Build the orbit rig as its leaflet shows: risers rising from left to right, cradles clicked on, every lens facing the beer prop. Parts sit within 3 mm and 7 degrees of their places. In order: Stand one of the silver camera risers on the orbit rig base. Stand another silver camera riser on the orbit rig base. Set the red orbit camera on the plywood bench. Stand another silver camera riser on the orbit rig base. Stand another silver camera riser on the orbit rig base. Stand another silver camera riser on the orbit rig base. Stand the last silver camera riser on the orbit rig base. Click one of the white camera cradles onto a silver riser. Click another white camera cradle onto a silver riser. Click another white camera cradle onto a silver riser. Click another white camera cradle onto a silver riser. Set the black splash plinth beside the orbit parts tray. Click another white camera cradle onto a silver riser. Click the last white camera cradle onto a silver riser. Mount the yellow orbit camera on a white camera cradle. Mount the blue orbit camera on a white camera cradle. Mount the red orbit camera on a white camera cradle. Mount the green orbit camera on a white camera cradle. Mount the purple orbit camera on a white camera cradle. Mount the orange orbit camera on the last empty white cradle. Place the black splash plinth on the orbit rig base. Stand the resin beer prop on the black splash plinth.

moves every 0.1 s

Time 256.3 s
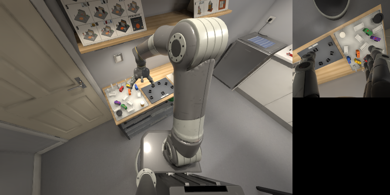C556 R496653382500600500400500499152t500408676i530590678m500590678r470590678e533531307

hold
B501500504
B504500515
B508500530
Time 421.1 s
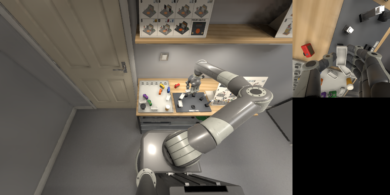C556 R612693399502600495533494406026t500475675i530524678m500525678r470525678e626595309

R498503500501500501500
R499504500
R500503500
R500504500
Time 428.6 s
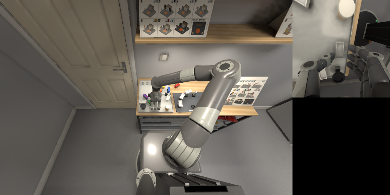C556 R524704362500599484503484401037t500469676i530529678m500529678r470529678e596580335

R500501500
R501508500
R501515500e501512505
R500519501e501515507
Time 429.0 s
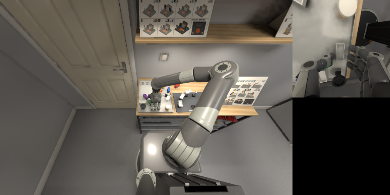C556 R525708362500599484502484401037t500469676i530529678m500529678r470529678e597582336

R500520500e500515507
R500516500
R500511500
R500506500
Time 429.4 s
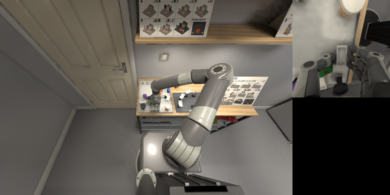C556 R525715362500599484502484401037t500469676i530529678m500529678r470529678e596587338

R500503500
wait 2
Rt500504500i500496500m500497500r500497500
Rt500505500m500496500r500496500
Ri500496500
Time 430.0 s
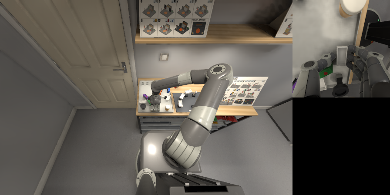C556 R525715362500599484502484401033t500471676i530527678m500528678r470527678e596588339

Rt500505500i500496500m500496500r500496500
Ri500496500m500496500r500496500
Rt500501500i500501500m500501500r500501500
Rt500508497i500497499m500497499r500497499
Rt500516494i500493498m500494498r500494498
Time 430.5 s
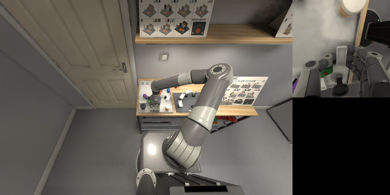C556 R525715362500599484502484401028t500474676i530525678m500525678r470526678e596588339

Rt500518493i500491497m500491497r500491497
R500497500i500490497
R500493500t500515495m500491498r500491498
R500490499i500491498
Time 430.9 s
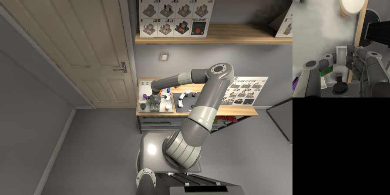C556 R525713362500599484502484401026t500475675i530524678m500525677r470525677e596587338

R500488499m500492498
R500489500
R500492500t500515495i500492498r500492498e503497497
R500496500t500514495m500493498
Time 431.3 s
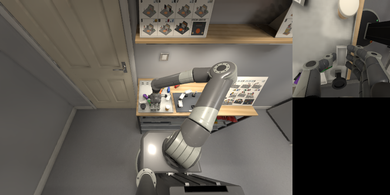C556 R525709362500599484502484401026t500475675i530524678m500525678r470525678e597584337

Rr500493498
Rt500513496i500493498
hold
hold
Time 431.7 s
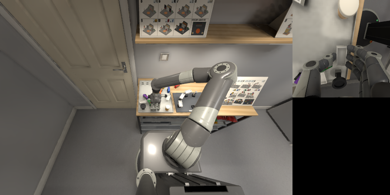C556 R525709362500599484502484401026t500475676i530524678m500525678r470525678e597584337

R504488502m500494498
R511477504500501500500
R525473508e517483478
R538474513500502500500e523487473
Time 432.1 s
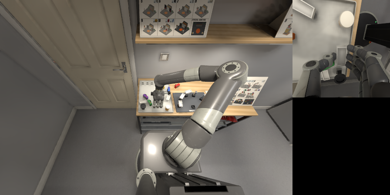C556 R533699365500599485501485401026t500475676i530524678m500525677r470525678e600578331

R549479517500503500500e524491472
R553484519499503500500e523495474
R554489519499504500500e521500477
R555491519500505500500e519502479
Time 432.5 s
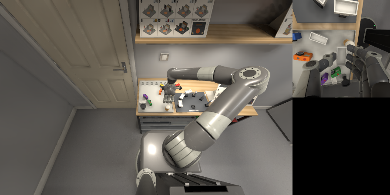C556 R556693373499599484495484401026t500475676i530524678m500525677r470525678e611576319

R556492519500505500500e516503481
R556492519500505499500e513503484
R555492519500505499500e511505488
R555491519500506500500e510506490
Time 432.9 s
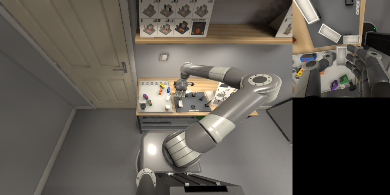C556 R581689381497599484487484402026t500475676i530524678m500525677r470525678e618577311

R556491519500506500500e508507493
R555492519500505499500e507508495
R555492519500505499500e505510500
R555492519500505499500e504512503
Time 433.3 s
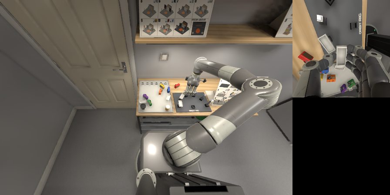C556 R606685390495599484479483404026t500475676i530524678m500525677r470525678e621581309

R554494519500504499500t500512496e503515506
R553498518500503499500
R545504516500502499500
R536510513501502499500
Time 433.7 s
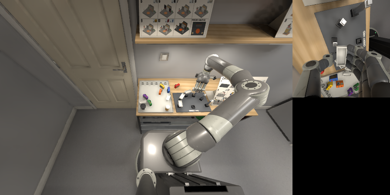C556 R628685398495598483475483405026t500475676i530524678m500525677r470525678e621590314

R522513508
R510513504
R502508502
hold
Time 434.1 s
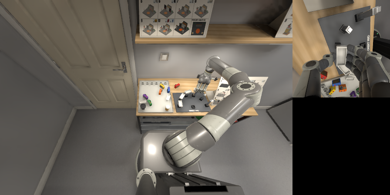C556 R632690399495599484474483405026t500475676i530524678m500525677r470525678e621595316

hold
R500500499
hold
hold
R499500501
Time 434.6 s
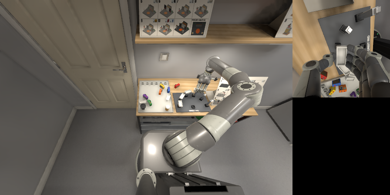C556 R632690399495599484474484405026t500475676i530524678m500525677r470525678e621595316

hold
R499500500
hold
hold
hold
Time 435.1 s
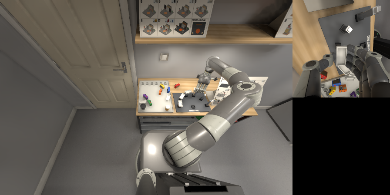C556 R632690399495599484474484405026t500475676i530524678m500525677r470525678e621595316

R500501499501500499500
R500502499502500499500
R500502500501500499500
R501503500
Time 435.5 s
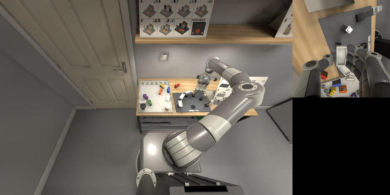C556 R632691399497599486474486405026t500475676i530524678m500525677r470525678e622594315

R500504500
R500504500
R500502500
hold
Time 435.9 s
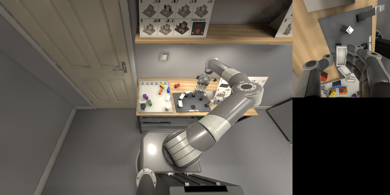C556 R632692399497599486474485405026t500475676i530524678m500525677r470525678e622595315

hold
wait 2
R500503500
R500506500
R500506500
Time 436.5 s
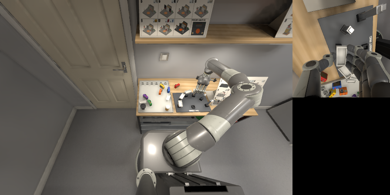C556 R632694399497599486474485405026t500475676i530524678m500525677r470525678e622596316

R500505500
R499504499
R500504499
hold
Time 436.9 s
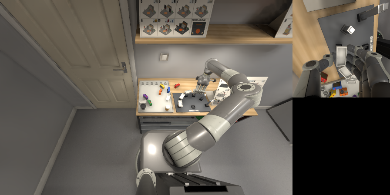C556 R632694399497599486474486405026t500475676i530524678m500524677r470525678e622596316

hold
R500500499e502503498
R500497499
R500493500
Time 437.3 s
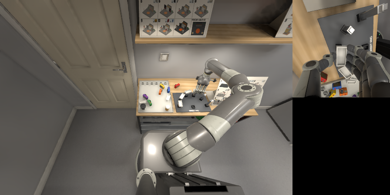C556 R632693399497599486474486405026t500475676i530524678m500524677r470525678e622596315

R499490500
R499493500
hold
R501502500
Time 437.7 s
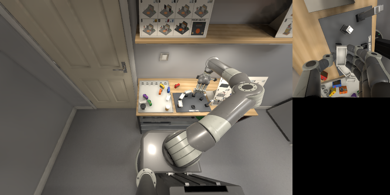C556 R632691399497599486474486405026t500475676i530524678m500524677r470525678e622595315

R500505499
R500507499
R500508500
R500506500
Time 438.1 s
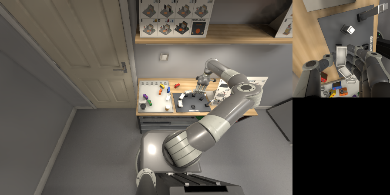C556 R632694399497599486474486404026t500475676i530524678m500524677r470525678e622596315

R500504500
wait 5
Rt500506498i500496499m500497499r500496499
Rt500499500i500499500m500499500r500499500
Rt500498500i500502500m500501500r500502500
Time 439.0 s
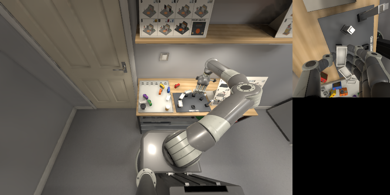C556 R632694399497599486474486404028t500474676i530524678m500525677r470525678e622597316

Rt500497500i500503500m500503500r500503500
Rt500497500i500504500m500504500r500504500
Rt500493500i500506500m500507500r500506500
R499500500m500505500r500504500
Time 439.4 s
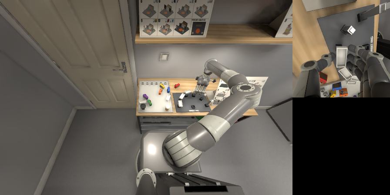C556 R632695399497599486474486405038t500469676i530529678m500530677r470530678e622597316

Rr500503500
hold
Rm500500501
R498493500
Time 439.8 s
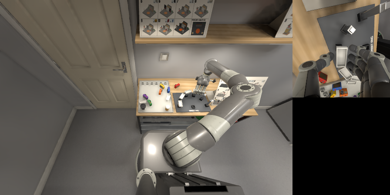C556 R632695399497599486474485405043t500466676i530532678m500532678r470532678e622597316

R496482499
R488474496
R475471492
R461476489e498474488
